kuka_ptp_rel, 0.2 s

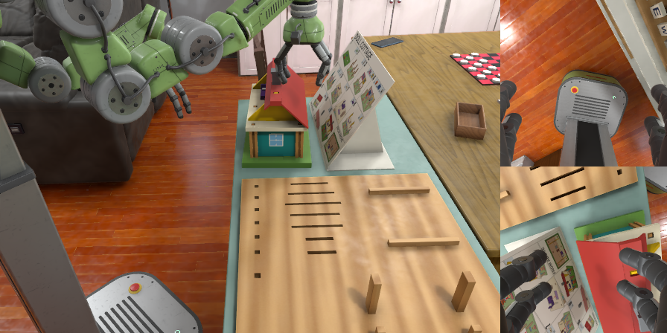R joints 9 8 85 24 113 156 -14, 558 -276 277, 2 -1 -100, -46 89 -1, 70, tips 19 -43 146, 18 43 147, -18 43 147, -18 -43 146. L joints -13 -34 70 78 119 150 -129, 400 124 128, 0 0 -100, 17 -98 0, 126, tips 18 74 147, 18 -74 147, -18 -74 147, -18 74 147. Torso joints 710. Base. Camera -201 -877 679, 56 60 -57, 71 -70 -4

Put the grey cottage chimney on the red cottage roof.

R: PTP_REL {A1 6.76, A2 -0.37, A3 1.60, A4 -2.23, A5 1.97, A6 -2.24, A7 1.80}
R: GRIP(70.2)
L: PTP_REL {A1 -0.01, A2 0.64, A3 -1.22, A4 0.75, A5 -0.36, A6 0.43, A7 -0.35}
SET_torso({t1 1.4})
